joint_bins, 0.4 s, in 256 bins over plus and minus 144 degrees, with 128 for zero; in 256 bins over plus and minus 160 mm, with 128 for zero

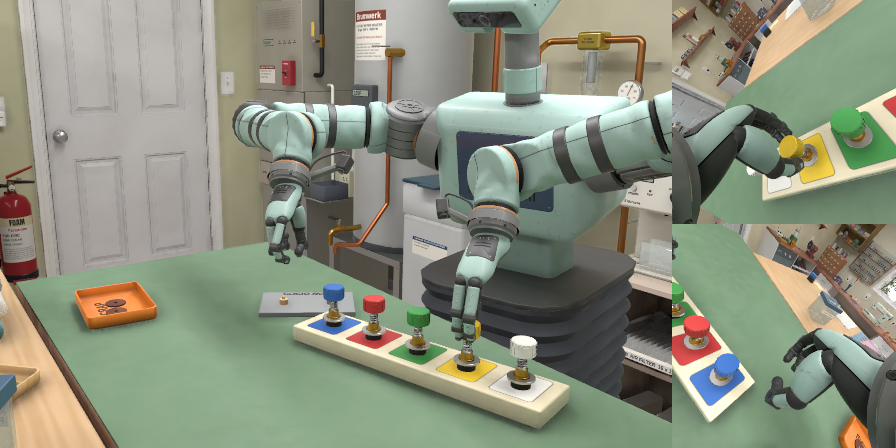R joints 86 64 -66 112 88 -72 80, 536 -105 979, -6 17 -98, 96 29 0, 15, tips 14 20 91, 14 59 92, 5 37 62. L joints 108 65 -98 124 87 -92 137, 498 171 944, 0 -1 -100, -94 -34 1, 32, tips 13 -17 104, 20 -62 105, 5 -62 105. Torso joints 207. Base. Camera 1191 576 1263, -72 -65 -23, -67 74 0

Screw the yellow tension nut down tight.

129 128 128 128 129 128 128 49 128 128 128 128 128 128 128 128 128 140 117 117 119 149 121 156 104 128 128 128 128 128 128 128 128 128 125 128 128 128
